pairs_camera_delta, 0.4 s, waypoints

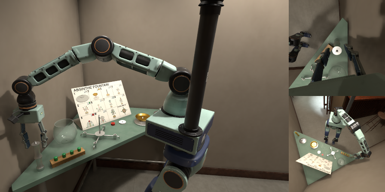R -501 218 791, -5 94 35, -99 0 -14, 60. Base. Camera 658, 5 -94 -35

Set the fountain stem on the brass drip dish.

position x=+0 y=+0 z=+0 rotation rx=+0.1 ry=-0.1 rz=+0.2 grip=-52 | base forward=+0 left=+0 turn_left=+0.0
